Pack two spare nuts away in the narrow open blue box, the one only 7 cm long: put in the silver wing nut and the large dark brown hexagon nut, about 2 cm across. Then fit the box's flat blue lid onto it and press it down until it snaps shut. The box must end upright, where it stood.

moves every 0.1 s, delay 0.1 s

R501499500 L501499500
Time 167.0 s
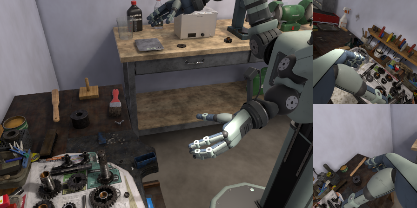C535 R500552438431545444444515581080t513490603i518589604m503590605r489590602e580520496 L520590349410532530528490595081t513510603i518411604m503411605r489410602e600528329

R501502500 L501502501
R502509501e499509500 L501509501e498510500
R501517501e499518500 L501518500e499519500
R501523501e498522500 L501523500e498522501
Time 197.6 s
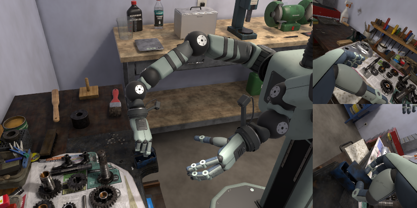C535 R486645386485598485536491407011t514522591i515555591m506538553r492536547e536581459 L520607349410532530528489595081t513510603i518411604m503411605r489410602e600545330

hold
R501499501500500500500
hold
R502500501
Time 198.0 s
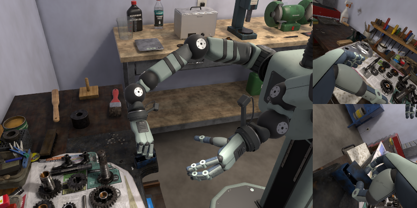C535 R486646385486598484540491409011t514522591i515555591m506538553r492536547e535583458 L520607349410532530528489595081t513510603i518411604m503411605r489410602e600545330

hold
hold
R501501501504501499500
R501503500508502499500
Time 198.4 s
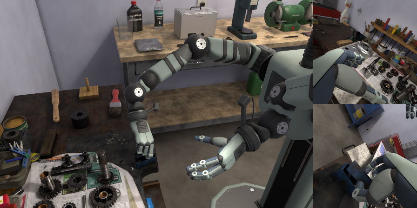C535 R487646385486598484540491409011t514522591i515555591m506538553r492536547e535583458 L520607349410532530528489595081t513510603i518411604m503411605r489410602e600545329

R501504499510502498500
R501504499510503498500
R501504500507502499500
R501503501
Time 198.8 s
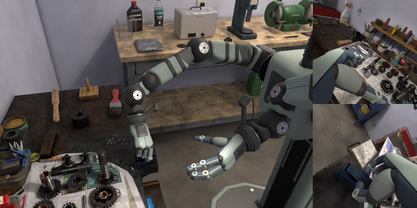C535 R486648385489599498537502407011t514522591i515555591m506538553r492536547e536584451 L520607348410532530528489595081t513510603i518411604m503411605r489410602e600545330

hold
hold
R502500501
hold
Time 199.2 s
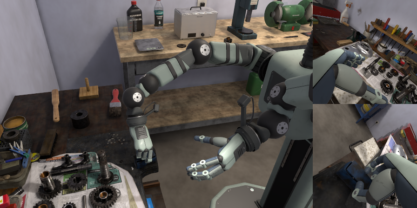C535 R486649386489599501536504407011t514522591i515555591m506538553r492536547e537585450 L520607349410532530528489595081t513510603i518411604m503411605r489410602e600545330

hold
R502499501501499500500
hold
R503500502
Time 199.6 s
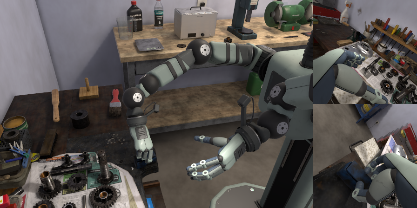C535 R487649385489599501537505407011t514522591i515555591m506538553r492536547e537585449 L520607349410532530528489595081t513510603i518411604m503411605r489410602e600545329

R502500502501500499500
R502499502502500498500
R502500501502500498500
R502500501502500498500
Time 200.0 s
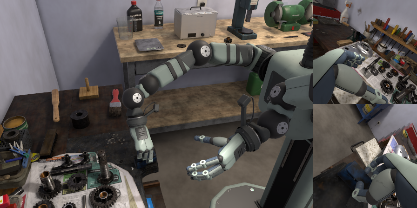C535 R487650386491600503537506407011t514522591i515555591m506538553r492536547e537585449 L520607349410532530528489595081t513510603i518411604m503411605r489410602e600545329

R502500502501500498500
R502500502501500499500
R501500502501500500500
R501499502501500500500
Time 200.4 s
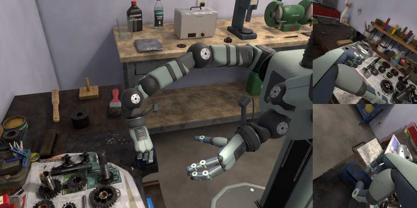C535 R487650386494600505538507408011t514522591i515555591m506538553r492536547e537587447 L520607349410532530528489595081t513510603i518411604m503411605r489410602e600545329

R501499502502500500500
R501500502503500501500
R501500501503500502500
R502500501503500502500
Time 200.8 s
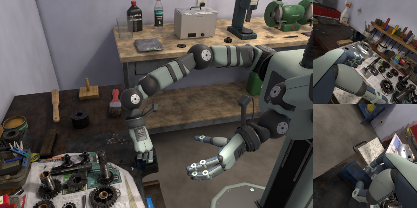C535 R487650386493599508538510408011t514522591i515555591m506538553r492536547e537587446 L520607349410532530528489595081t513510603i518411604m503411605r489410602e600545330

R502500501503500501500
R501500502503500501500
R501501502502500501500
R502501501502500501500i501495499
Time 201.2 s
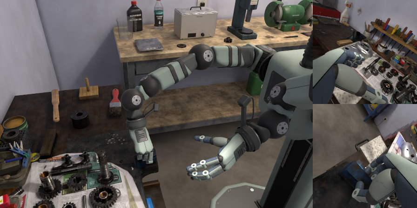C535 R487650386491599513537515409011t514522591i515555591m506538553r492536547e538587444 L520607349410532530528489595081t513510603i518411604m503411605r489410602e600545330

R502501501502500501500t500503498i500497500m500500501r500500501
hold
Rm500499502r500499502
hold
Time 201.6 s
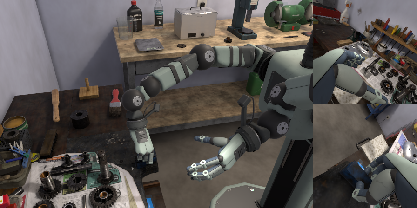C535 R487650386490598515537518409011t514522591i514555591m506538554r492535548e539586443 L520607349410532530528489595081t513510603i518411604m503411605r489410602e600545330

hold
R501500501504501500500
R501499501507501500500
R501499500507500499500
R502500500506500499500
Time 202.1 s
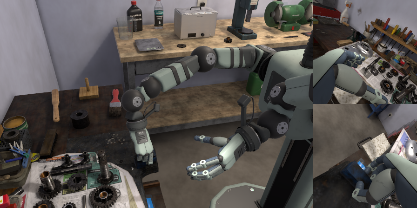C535 R487650386490597520536523410011t514522591i514556592m506537555r492535549e540588440 L520607349410532530528489595081t513510603i518411604m503411605r489410602e600545329

R502500500504500499500
hold
R503500502499500500500
R503500502498500500500
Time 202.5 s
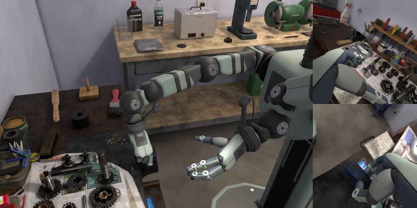C535 R487650386492596526537527411011t514522590i514556592m506537555r492535549e541595435 L520607348410532530528489595081t513510603i518411604m503411605r489410602e600545330

R502500502497500499500
R502500502496500498500
R502500502496501498500
R502500502496501499500i501495498m500500501r500500501
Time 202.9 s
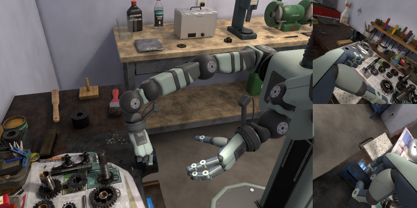C535 R487650386493597522537523410011t514522590i514556592m506537555r492535549e540593438 L520607349410532530528489595081t513510603i518411604m503411605r489410602e600545329

R502499502497500499500
hold
hold
R502500501
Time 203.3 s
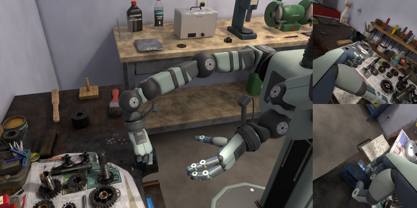C535 R487650386495598518537519409011t514522590i514556592m506537556r492535550e539592439 L520607349410532530528489595081t513510603i518411604m503411605r489410602e600545329

hold
hold
hold
hold
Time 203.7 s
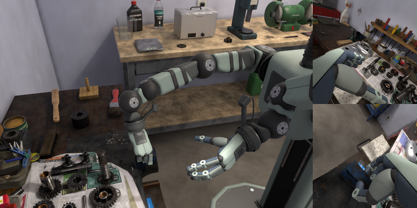C535 R487650386495598518537519409011t514522590i514556592m506537556r492535550e539593439 L520607348410532530528489595081t513510603i518411604m503411605r489410602e600545329

hold
R503500503
hold
hold
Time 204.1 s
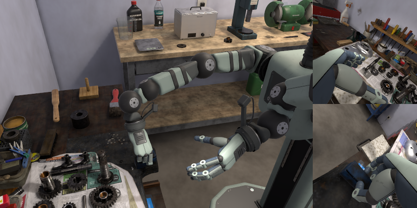C535 R487650386495598518537519409011t514522590i514556592m506537556r492535550e539592440 L520607348410532530528489595081t513510603i518411604m503411605r489410602e600545329

hold
R501500502499500500500
hold
R501500502498499500500
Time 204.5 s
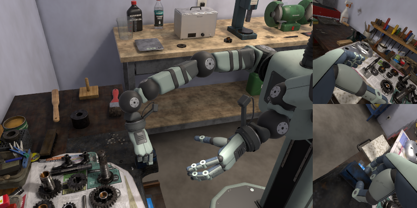C535 R487650386495598518537518409011t514522590i515556592m506537556r492535550e539592440 L520607348410532530528489595081t513510603i518411604m503411605r489410602e600545330

hold
R501500502498500501500
hold
R501501501499500502500
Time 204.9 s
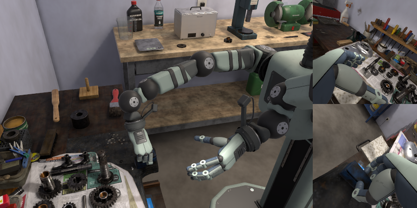C535 R487650386494599515538516409011t514522590i515556592m506537556r492535550e539591441 L520607349410532530528489595081t513510603i518411604m503411605r489410602e600545330

R501501501499500502500
R502501502499500502500
R502502502499500502500
hold
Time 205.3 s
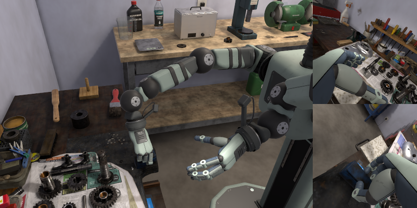C535 R487650386492599514538516409011t514522590i515556591m506537556r492535550e538589443 L520607349410532530528489595081t513510603i518411604m503411605r489410602e600545329

hold
R501500501501500499500
R501499502502500497500
hold
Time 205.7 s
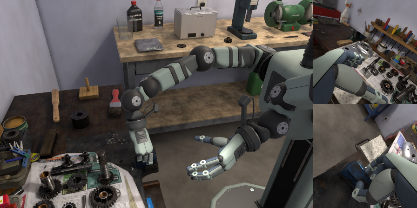C535 R487650386491599514538516409011t514522590i515556591m506537556r492535550e538588443 L520607349410532530528489595081t513510603i518411604m503411605r489410602e600545329

R502499501500500499500
R502498501500500499500
R501499501
R501499501
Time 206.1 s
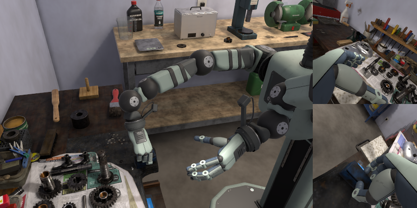C535 R487650386494599515538516409011t514522590i515556592m506537556r492535550e538591441 L520607349410532530528489595081t513510603i518411604m503411605r489410602e600545329

hold
hold
R502499502500500501500
R501500502499499502500
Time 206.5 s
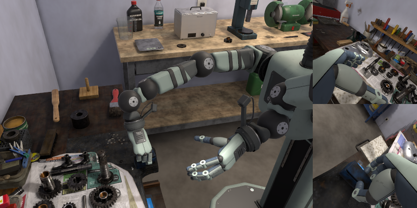C535 R487650386495599515538516409011t514522590i515556592m506537556r492535550e539592441 L520607348410532530528489595081t513510603i518411604m503411605r489410602e600545329

R501500502499499502500
R502500502499500502500
R502500502499500502500
R501500502499500502500
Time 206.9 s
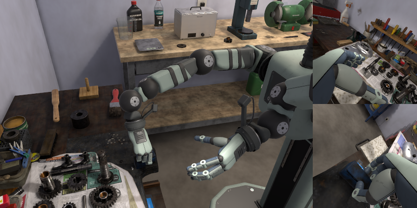C535 R486650386492599514538516409011t514522590i515556592m506537556r492535550e538590442 L520607349410532530528489595081t513510603i518411604m503411605r489410602e600545329

R501501502
R501501502500500501500
hold
R501502501
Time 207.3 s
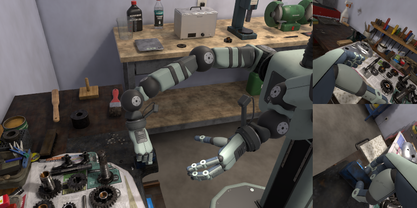C535 R486650386490599513538516409011t514522590i515556591m506537556r492535550e538588443 L520607349410532530528489595081t513510603i518411604m503411605r489410602e600545329

hold
hold
R502501502t499502499i500496499
R502500502t500501500i500499500
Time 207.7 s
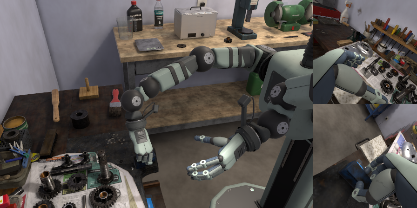C535 R486650386489599513538516409011t514522590i515556591m506537556r492535550e538588443 L520607349410532530528489595081t513510603i518411604m503411605r489410602e600545329

Rt500499500i500501500
hold
Rt500499500i500501500
Rt500498500i500501500
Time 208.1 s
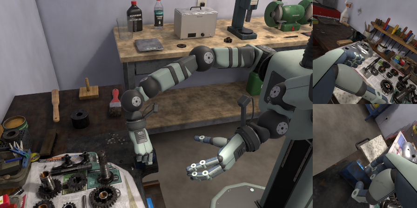C535 R486651386490599513538516409013t514521591i514557592m506537556r492535550e538588443 L520607348410532530528489595081t513510603i518411604m503411605r489410602e600545329

Rt500496500i500503500
R501499501t499494500i499505500m500500502r500500502
Rt499497500m500500504r500499503
Rm500500505r500499504
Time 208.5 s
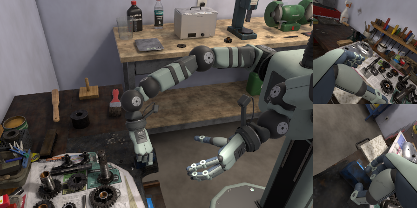C535 R486650386490599513538516409018t514517591i514560592m506537556r492535550e538588443 L520607348410532530528489595081t513510603i518411604m503411605r489410602e600545329

Ri500501500r500499503
R502498502t500502500i500499500m500500503r500500503
R502495501499500500500i500498499m500500501r500500501
R502492501497500499500t501505499i501495499m500500499r500501499
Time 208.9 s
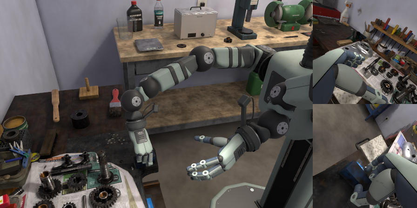C535 R486650386490599513538516409020t513516591i514562592m506537561r492534555e538588443 L520607348410532530528489595081t513510603i518411604m503411605r489410602e600545329

R502493501494500498500t500502500i500497500m500500501r500500501
R501495502490500497500t501503500i501496501m500500501r500500501
R501497502490500496500t500502501i500496501
R501499502492500497500t501503500i501495500
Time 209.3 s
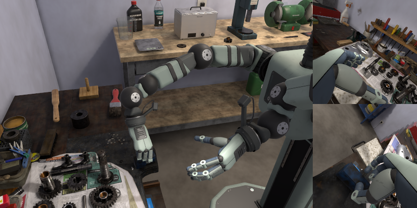C535 R486648385492600504539507408014t514520590i514558591m506537562r492534555e537587447 L520607348410532530528489595081t513510603i518411604m503411605r489410602e600545329

Rt500503500
Rt500503500i500498500
Rt500503500
Rt500503500i500496500
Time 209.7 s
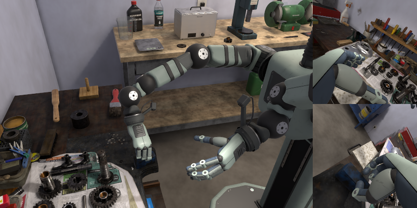C535 R486648385495600497539500408009t514523591i515553592m506537562r492534556e536588450 L520607349410532530528489595081t513510603i518411604m503411605r489410602e600545329

Rt500503500i500495500
Rt500503500
Rt500503500i500497500
hold
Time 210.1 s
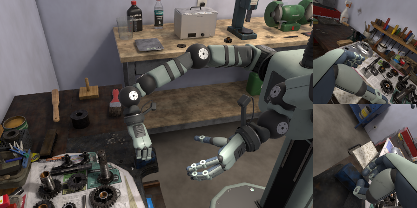C535 R486648385495600498539500408003t514527591i515549592m506537562r492534556e536588449 L520607349410532530528489595081t513510603i518411604m503411605r489410602e600545329

Rt500503500i500499500
Rt500500499i500498499
Rt501503498i501496498m500500498r500500498
Rt500502500i500500499m499500500r500499500
Rt500502500i500499500r500499500
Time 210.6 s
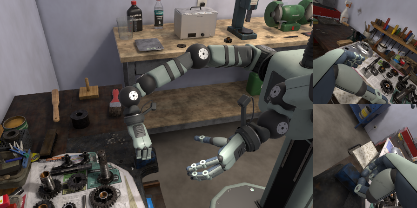C535 R486648385495600498539500408000t515530590i516545591m506537562r492534555e536588449 L520607349410532530528489595081t513510603i518411604m503411605r489410602e600545330

Ri500502501m500500501r500500501
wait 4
R501498500
hold
R502499501
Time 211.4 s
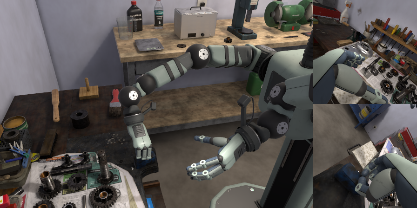C535 R486647385495600498539500408000t515532590i516547592m505537562r492534556e536589449 L520607349410532530528489595081t513510603i518411604m503411605r489410602e600545330

hold
hold
R501504502
R501509503
R502512503
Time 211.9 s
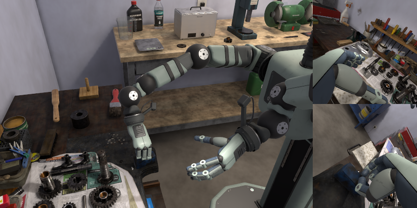C535 R486648385495600498539500408000t515532590i516547592m505537562r492534556e536589449 L520607349410532530528489595081t513510603i518411604m503411605r489410602e600545330

R502513502
R502517502500500499500t500500501i499500501
R502522503t500501501i499499501
R501526503t501504499i500496499m500500498r500500498
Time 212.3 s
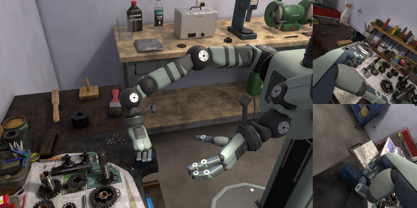C535 R486650385494600497538499408000t514532588i516547590m505537562r492534556e536591449 L521607349410532530528490595081t513510603i518411604m503411605r489410602e600545329

R501530503t502509497i502492497m500500497
R501530503t502513495i502488495r500500497
R498501501500500500500t502512496i502487497m500500497
R498502500i501488498r500500498 L497501501
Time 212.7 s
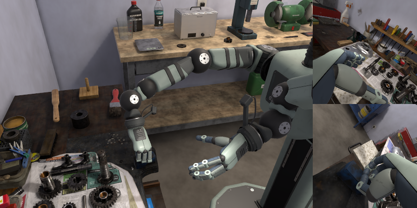C535 R486651385494600496538498408000t515536585i517546585m505537560r492534553e535593448 L521607348410532530528490595081t513510603i518411604m503411605r489410602e599545329

R497504501t502512494i501488495m500500497r500500498
Rt503513492i503488493r500500498
Rm500500497r500500498
R502505502r500500498 L501499502
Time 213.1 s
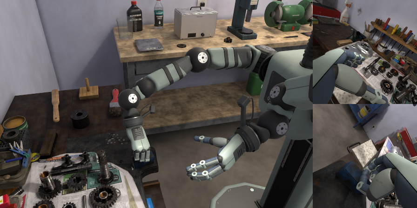C535 R485650385493600495538498408000t515536588i517544589m505537557r492534551e536592449 L520607349410532530528489595081t513510603i518411604m503411605r489410602e600545329

R501504502t503513492m500500498r500501498
R501503502m500501498r500501498
R502502502
R502501502r500501499
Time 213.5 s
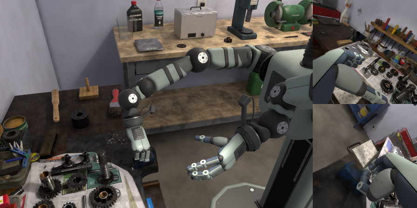C535 R485650385493600495539498408000t514536588i516544589m506537554r492535548e536592449 L520607349410532530528489595081t513510603i518411604m503411605r489410602e600545330

Rt503512492i503489493
R502499502t502508495i502493496m500500499r500501499
R503492503499501501500t501504498i501496499
R505483504497502503500t501503499i500497500r500501499
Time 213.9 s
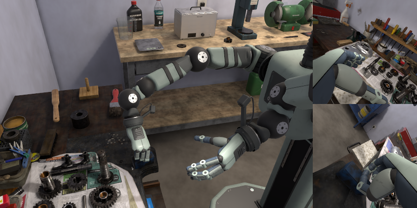C535 R485650385494600495539498408000t514536588i516544589m506538553r492536547e536591449 L520607349410532530528489595081t513510603i518411604m503411605r489410602e600545330

R509475507493503507500t501495507i499505508m500500502r500500501
R514473511490504510500t500475516i496527516m500499505r500498505 L502499501
R518474514489505511500t494459514i496541513m500499508r500499506
R521477514489505511500t499465507i499537504m500499507r500500506
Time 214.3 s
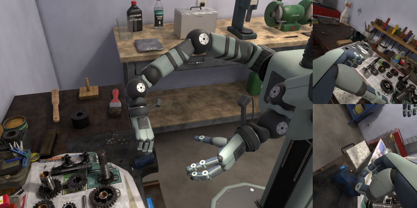C535 R488641387484598487535493406003t515528597i514552600m506537554r492535548e537575460 L520607349410532530528489595081t513510603i518411604m503411605r489410602e600545330

R521479515490505511500t499477499m500500505r500499505
R521480515490505511500t501490497i501507498r500499503
R521482515490506511500
R521482514491506511500t500497499
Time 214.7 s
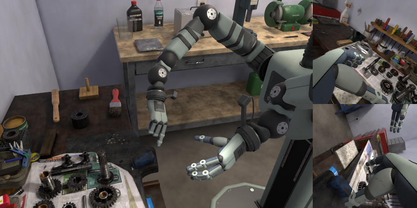C535 R496631393466590474529484406057t513492604i513588604m506536562r492534555e545559474 L520607349410532530528489595081t513510603i518411604m503411605r489410602e600545329

R516485511493505509500
R511489507495504506500e507495516
R506495503
R502498501499500501500
